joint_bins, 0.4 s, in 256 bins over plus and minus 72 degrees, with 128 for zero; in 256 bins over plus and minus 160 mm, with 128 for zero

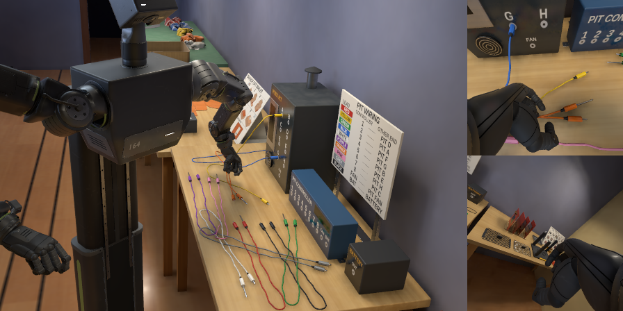R joints 29 127 -82 132 -126 -24 -158, 298 -400 346, 31 14 -94, 85 40 34, 13, tips 14 22 91, 14 58 91, 6 37 62, -9 34 56, -18 33 50. L joints -38 67 -93 50 -93 -63 -75, -103 584 73, 31 -54 -78, -23 -84 49, 13, tips 15 -21 91, 15 -57 92, 5 -36 62, -9 -34 56, -18 -33 50. Torso joints 934. Base. Camera 1070 -787 994, -59 69 -42, 74 67 5

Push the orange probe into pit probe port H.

128 128 128 128 128 128 128 42 128 128 128 128 128 128 128 128 128 128 128 128 128 128 128 124 121 138 131 151 121 96 41 128 128 128 128 128 128 128 128 128 128 128 128 128 128 128 128 128 128 128
